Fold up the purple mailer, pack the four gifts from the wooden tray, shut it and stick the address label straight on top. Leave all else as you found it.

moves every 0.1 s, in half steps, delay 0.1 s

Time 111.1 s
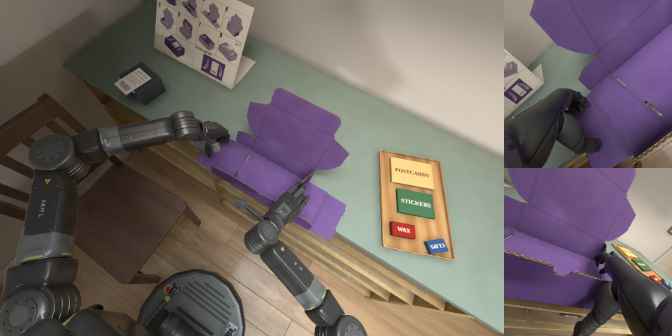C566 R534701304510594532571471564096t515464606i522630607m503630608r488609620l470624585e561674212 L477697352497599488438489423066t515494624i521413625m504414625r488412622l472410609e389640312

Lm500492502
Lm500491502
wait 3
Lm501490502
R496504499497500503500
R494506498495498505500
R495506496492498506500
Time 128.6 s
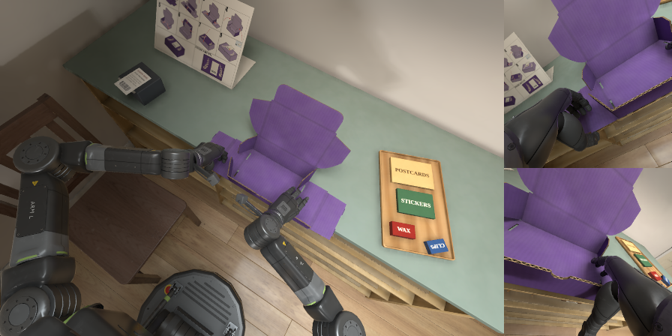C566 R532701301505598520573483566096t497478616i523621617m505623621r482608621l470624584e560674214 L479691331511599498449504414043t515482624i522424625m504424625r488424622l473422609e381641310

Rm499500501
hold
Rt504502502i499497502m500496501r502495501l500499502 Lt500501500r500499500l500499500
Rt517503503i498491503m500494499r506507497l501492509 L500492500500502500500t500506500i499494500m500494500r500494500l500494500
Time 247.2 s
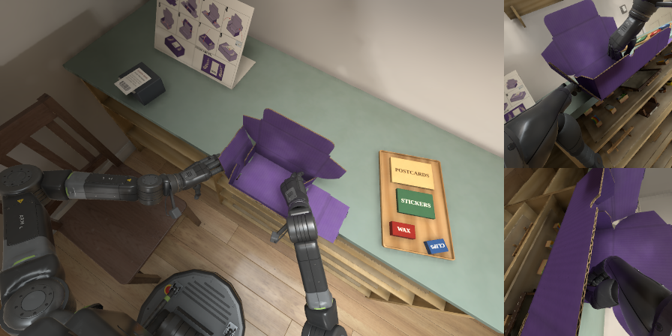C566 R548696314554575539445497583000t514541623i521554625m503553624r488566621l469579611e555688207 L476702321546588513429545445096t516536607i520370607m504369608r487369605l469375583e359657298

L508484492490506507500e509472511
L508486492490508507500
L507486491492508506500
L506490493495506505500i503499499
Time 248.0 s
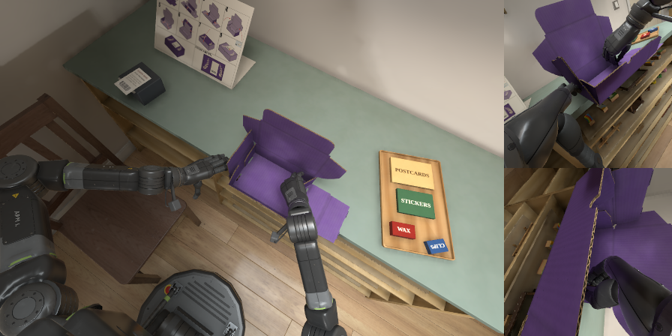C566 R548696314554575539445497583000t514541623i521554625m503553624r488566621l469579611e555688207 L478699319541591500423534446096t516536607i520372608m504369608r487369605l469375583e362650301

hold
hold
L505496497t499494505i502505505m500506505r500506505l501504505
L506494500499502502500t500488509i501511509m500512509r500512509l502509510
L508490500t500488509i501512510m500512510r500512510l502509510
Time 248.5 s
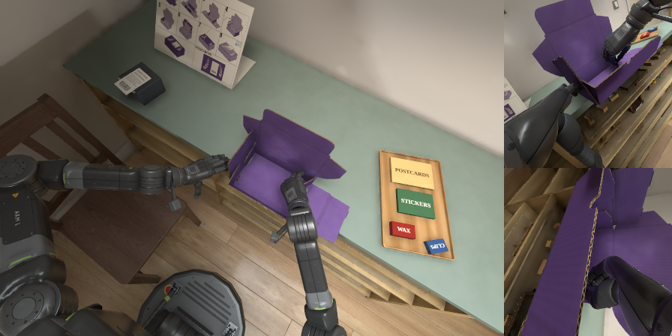C566 R548696314554575539445497583000t514541623i521554625m503553624r488566621l469579611e555688207 L478698319540592500423534446096t515533610i520373610m504373611r488373608l470377586e362649301

L510488501497502503500t500492506i501514510m500512509r500512509l501509508
L512482501t500495503i502514509m500512508r500512508l501510508
L515482500502498501500t500497502i502516507m500513506r500513506l500511508
L513482499505494497500t500497502i502516504m500513503r500513503l500511507
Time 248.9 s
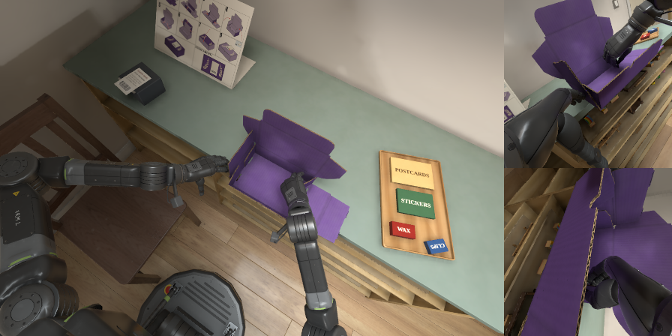C566 R548696314554575539445497583000t514541623i521554625m503553624r488566621l469579611e555688207 L480696320539592498422532446096t515522618i519390622m504389623r488389620l472390598e364648302

L511482499508492494500t500495503m500512501r500512501l500510506
L510480501508490492500t500492504i501506500m500512500r500512500
L510480501508488492500t500489504i501505500m500505500r500505500
L513478499508488492500t500487503m500505500r500504500l500502501
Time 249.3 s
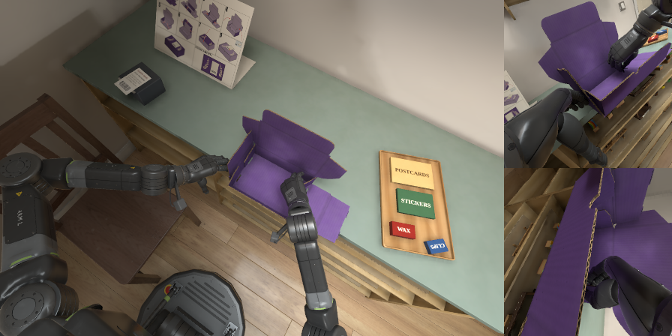C566 R548696314554575539445497583000t514541623i521554625m503553624r488566621l469579611e555688207 L482692320543590505427538443094t515515622i520406625m504405625r488405622l472401605e365650303

L511480499510490493500t500489502
L511480499510490493500t500493500m500502500
L513478499508488492500t500495500
L513480497508488492500t499500500l501504502
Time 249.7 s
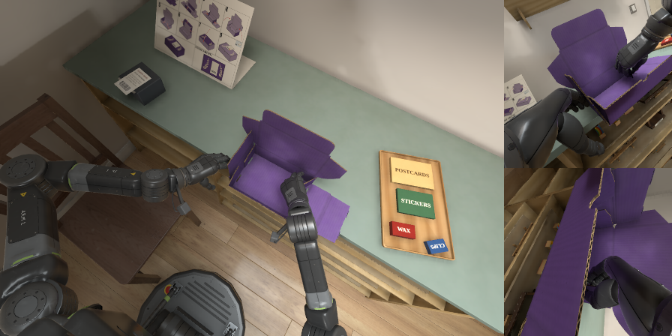C566 R548696314554575539445497583000t514541623i521555625m503553624r488566621l469579611e555688207 L483688321546587515434545439077t515501624i520411625m504408625r488407622l472403606e366652303

L513480497510488493500t500498500i501497500
L514482496510486494500i501496500l500503501
L516482494512484495500
L517486490514480496500i502496500e539518515
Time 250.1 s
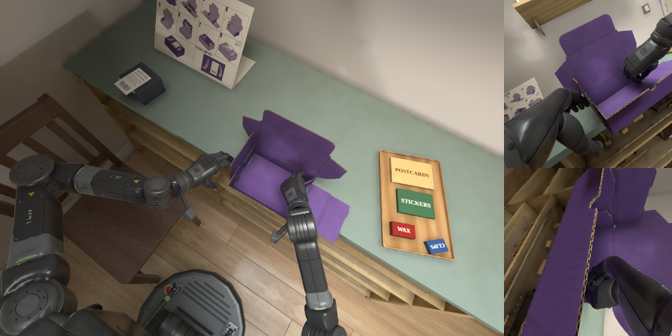C566 R548696314554575539445497583000t514541623i521555625m503553624r488566621l469579611e555688207 L486685321549584525443552436075t515499624i520410626m504408625r488407622l473408608e369655304

L518488486516476496500e553522517
L521490483516472496500i502496500e568528517
L524490482518472497500i502495499e577532515
L524492482515474498500i503495499e576530511
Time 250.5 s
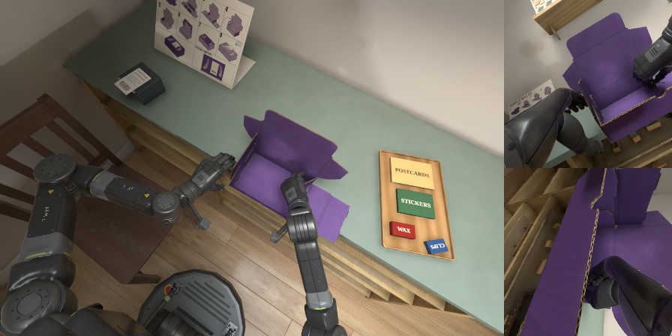C566 R548696314554575539445497583000t514541623i521555625m503553624r488566621l469579611e555688207 L489683320545579541457560433075t515498624i520409626m504408625r488407622l473410609e379660307

L519494483513476497500e571526507
L516494488511484499500
L513496491508490500500i504498500
L511496497503496503500
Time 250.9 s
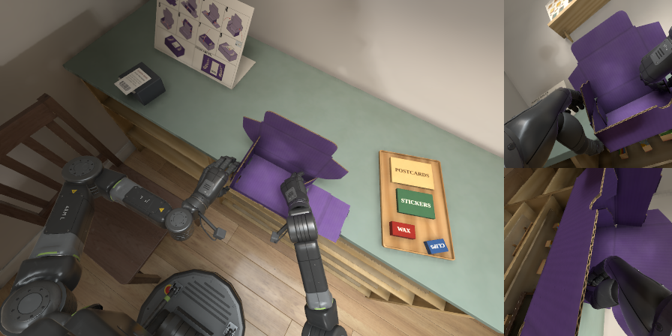C566 R548696314554575539445497583000t514541623i521555625m503553624r488566621l469579611e555688207 L491681319539574554468566432076t515499624i520407625m504408625r488407622l473410609e392665309

L515496500501498504500i503499500
L520494503500500508500t501499500i503499500
L523496506499500510500i503499500
L525496507499500510500i503499500
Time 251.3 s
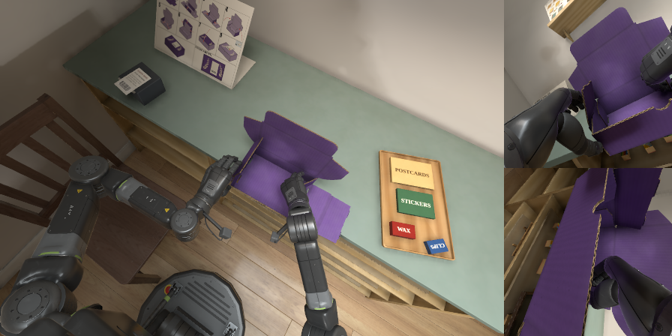C566 R548696314554574539445497583000t514541623i521555625m503552624r488566621l469579611e555688207 L493681319536575555468565432077t513499624i521407625m504408625r488407622l473410609e396665309

L524496509497500510500i502500500
L523494508497500510500t502498500
L521494508497500510500
L515496504498500508500t502497501
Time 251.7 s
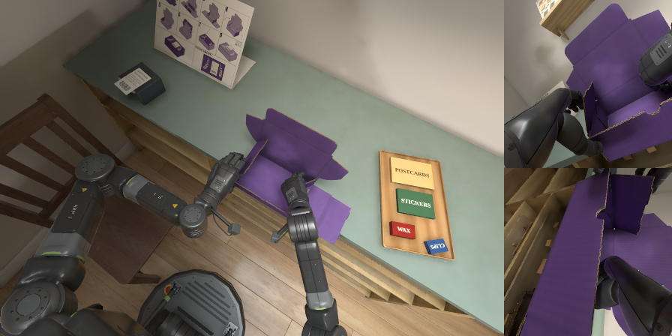C566 R549696314554575538445497583000t514541623i521555625m503552624r488566621l469579611e555688207 L497680322530578554465562430077t515500624i521408625m504408625r488407622l473410609e401664310

L512498503498502506500
L508500500t502496501
Li502500501
hold
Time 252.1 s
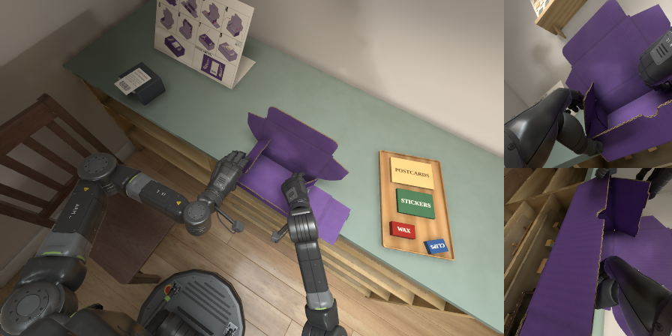C566 R549696314555575538445497583000t514541623i521555625m503552624r488566621l469579611e555688207 L498680323528580554464561429076t515499624i521408625m504408625r488407622l473410609e403663310

Lt502496500
Lt501496500i500501500m500501500r500505500l499500500
L504500499502502501500t501493501i500504500m500502500r500506500l500501500
L504500499504502501500t501493501i500504500l500501500
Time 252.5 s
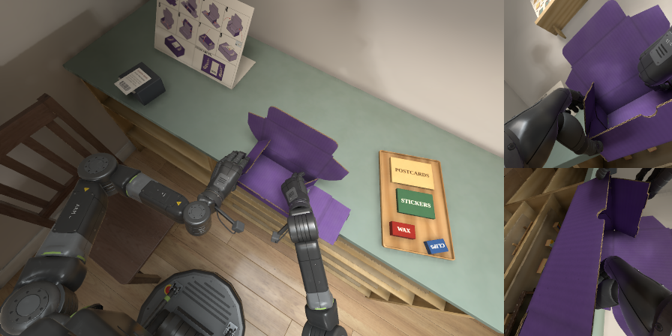C566 R549696314555575538445497583000t514541623i521555625m503552624r488566621l469579611e555688207 L498680322528579554464561429075t515498624i521408626m504409625r488410622l473411609e403663310

L504502501506502500500t501493500i501504500m500502500l499500500
L504502501509504496500i501503500r500501500l499498499
L504502501510504494500t500494500i501503500m500502500r500502500l499498499
L502502501509504496500t500494500i501504500m500503500r500503500l499500499
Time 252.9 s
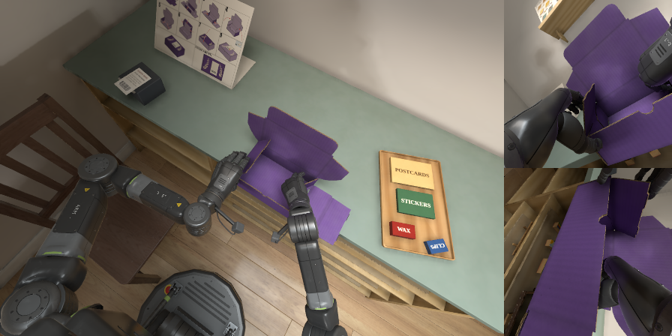C566 R549696314554575538445497583000t514541623i521555625m503552624r488566621l469579611e555688207 L499680323530576557464565433068t515494624i520411625m504411625r488414622l473415610e402663310

L502502501507502498500t500493500i501505500m500503500r500503500l499500499
L501502502504502499500l499499498
hold
hold
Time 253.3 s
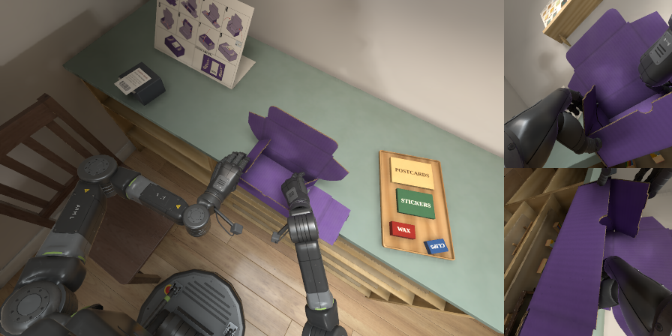C566 R549696314554575538445497583000t514541623i521555625m503552624r488566621l469579611e555688207 L499680324533573560465568436066t515493624i520412625m504414625r488417622l473417610e401664310

hold
Ll500499500
hold
Lt501496500i501503500
Lt500498500i501502500
Lt500499500m500499500
L504502499501504502500t500499500i501501500e501492502
L505504497501506504500t500499500
L508508494502508507500t501500500
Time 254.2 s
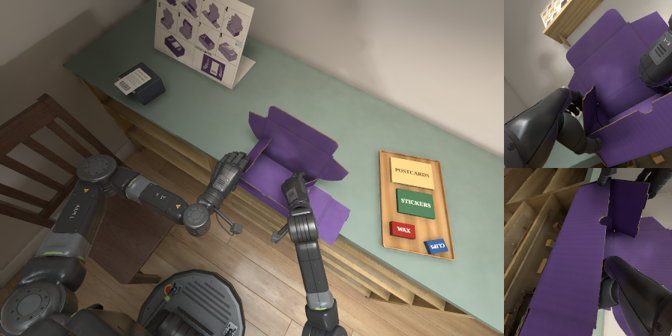C566 R549696314554575538445497583000t514541623i521555625m503552624r488566621l469579611e555688207 L499680324533573560465568436067t514494624i519411625m504413625r488417622l473415609e401664310

L510512493502510507500
L513514491502510509500
L511516491502508509500
L513518491504504509500
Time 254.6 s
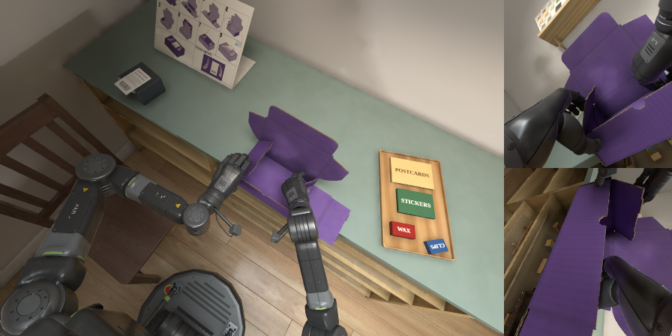C566 R549696314555575538445497583000t514541623i521555625m503552624r488566621l469579611e555688207 L500682323533574559459567439068t514495624i519411625m504413625r488417622l473415609e401663310

L511518491
L510518493502500507500
L508518494
L506516493503500505500t500499500
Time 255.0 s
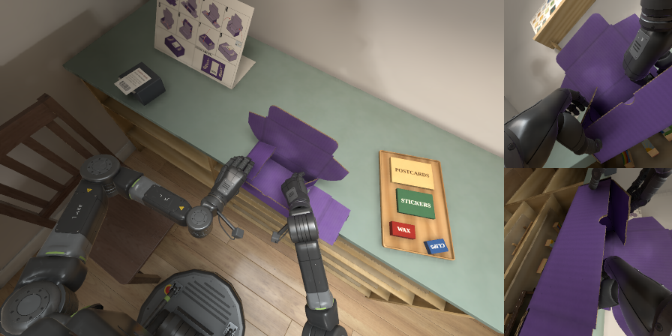C566 R549696314555575538445497583000t514541623i521555625m503552624r488566621l469579611e555688207 L502684322530574560456567440068t515495624i519410625m504413625r488417622l473415609e403664310

L505514495
hold
hold
hold
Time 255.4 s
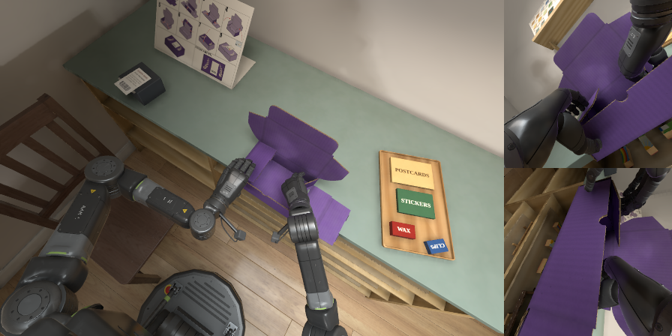C566 R549696314554575538445497583000t514541623i521555625m503552624r488566621l469579611e555688207 L503686321529573562455567441069t514495624i519410625m504413625r488417622l473415609e405666310

L501508498499500504500
L501510498501500504500
L501510498498502508500
L501508498493504510500
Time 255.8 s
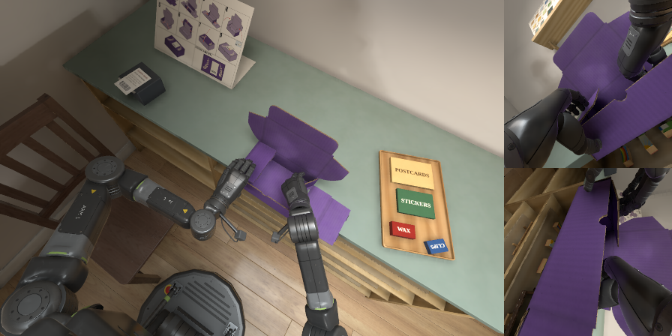C566 R549696314554575538445497583000t514541623i521555625m503552624r488566621l469579611e555688207 L503686321528573562455567441069t514495624i519409625m504412625r488417622l473415609e405666309

L498500499485506517500t501498501e498474508
L496496499478508521500
L496492501473512523500t501500500i502504500r500495500l500495500
L496492501473514523500
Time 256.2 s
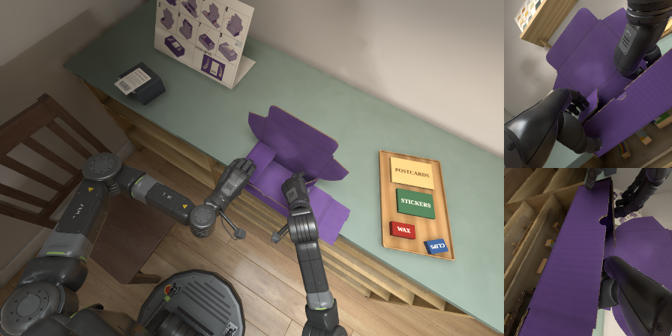C566 R549696314554575538445497583000t514541623i521555625m503552624r488566621l469579611e555688207 L502686321523580555448558437068t515493625i520410625m504411625r488417622l473415609e405662311

L496494501481512517500t500501500i501505501
Li501505501m501502500r500499500
hold
R500498500500500500500 L500498500500500500500i501506500m500502500
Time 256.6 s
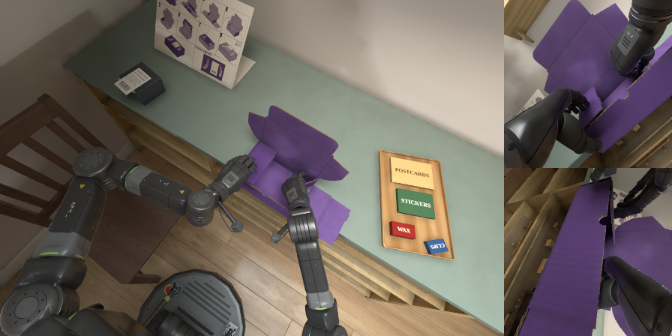C566 R549696314554575539445497583000t514541623i521555625m503552624r488566621l469579611e555688207 L502685321518589543438544435068t515494625i521410625m504412625r488412622l473410609e403657312

hold
L499500498
R499500498 Li500505500m500499500
Li500505501m500499500
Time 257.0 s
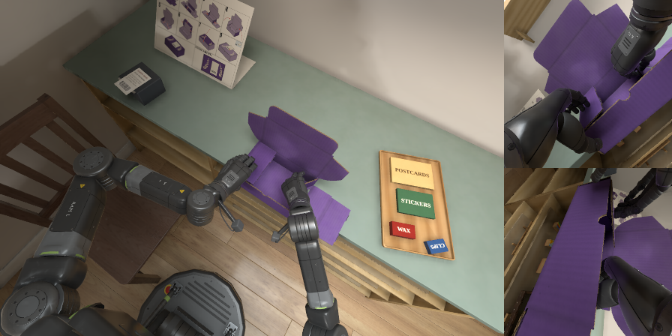C566 R549695314555574539445497583000t515541623i522555625m503552624r488566621l469579611e555688207 L502684321518588543438545435066t515494625i522412625m504414625r488412622l473410609e403657312

hold
R499506498 L496504499495506505500
R497514495497500503500 L491504502486514513500i500505500
R496518493 L488502505481524517500
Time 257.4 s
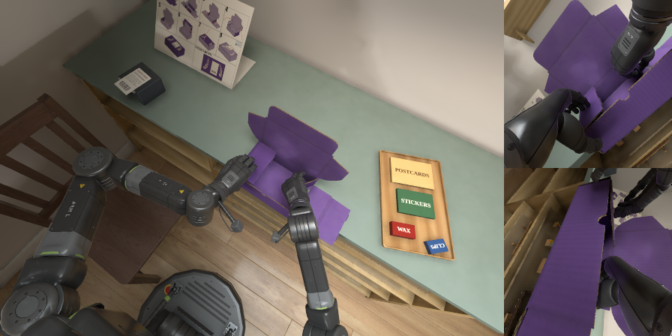C566 R549695314555574539445497583000t515541623i522555625m503552624r488566621l469579611e555688207 L501684321518589542437544435066t515494625i521412626m504413625r488412622l473410609e402657312

L487498509480530519500
L491498510483532516500
L492496512486534513500
L494498513487536509500
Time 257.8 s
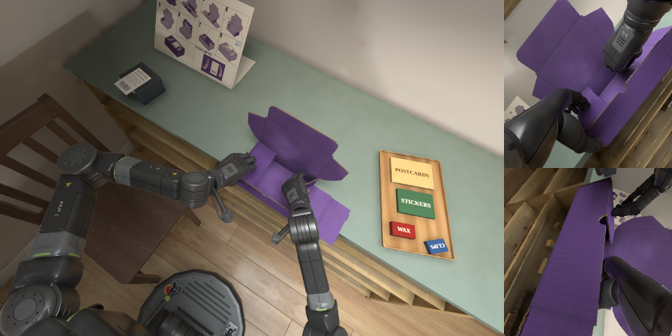C566 R549696313554575539445497583000t514542623i522555625m503553624r488566621l469579611e555688207 L500684321514595528422528445066t515494625i521414626m504412625r488412622l473410609e396652312

L494498515490538506500
L496500515493538502500i500502499e474486497
L496502515494538500500e476488497
L496502515494540498500i499501500
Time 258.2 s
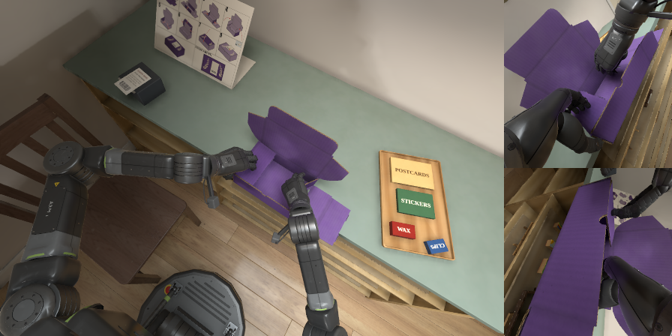C566 R549696313554575539445497583000t514542623i522555625m503553624r488566621l469579611e555688207 L499683324517597518409522465065t515494625i521415626m504413625r488412622l473410609e390649312

L497502518494540498500i499499500m500500501
L499504518495538496500
L503504519495538496500i500498500
L503506518495538495500i501498501
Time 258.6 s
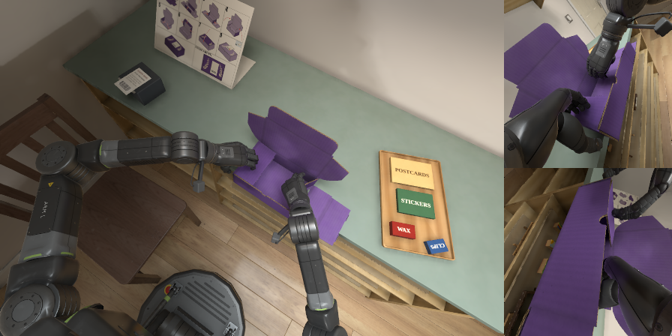C566 R549696313554575538445497583000t514542623i522555625m503553624r488566621l469579611e555688207 L499683327522597509403523490065t515494625i520415625m504413625r488412622l473410609e388649311

L505506518495538495500
L506506516493538494500i500499500
R497516497 L508506517493540494500
L508506515493540494500m500499500
